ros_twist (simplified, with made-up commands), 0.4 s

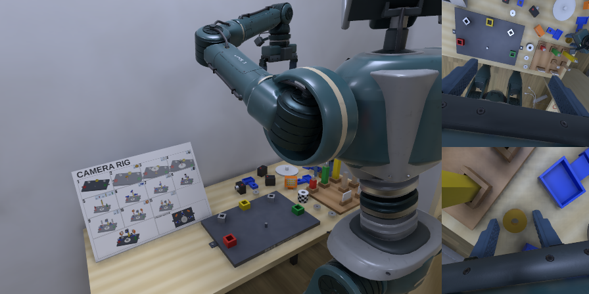R 445 -350 16, -16 12 -98, 61 79 0, 52. L 414 -40 484, 0 0 -100, 0 -100 0, 110. Base. Camera -294 572 662, 81 -43 -40, -49 -87 -6

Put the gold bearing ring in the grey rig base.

right_twist: {linear: {x: 0.000, y: 0.001, z: 0.000}, angular: {x: 0.00, y: 0.00, z: 0.00}}
right_gripper: {position: 0.001}
left_twist: {linear: {x: 0.000, y: 0.000, z: 0.000}, angular: {x: 0.00, y: 0.00, z: 0.00}}
left_gripper: {position: 0.110}
cmd_vel: {linear: {x: 0.000, y: 0.000}, angular: {z: 0.000}}
